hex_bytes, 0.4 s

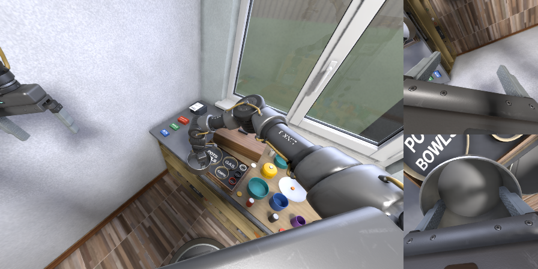R -16 690 437, 0 100 0, 37 0 -93, 104. L -414 257 257, 0 100 0, -98 0 -22, 110. Base. Camera 778, 0 72 69, 100 0 0

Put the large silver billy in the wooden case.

800800800800800800000800800800800800800000A7380684C
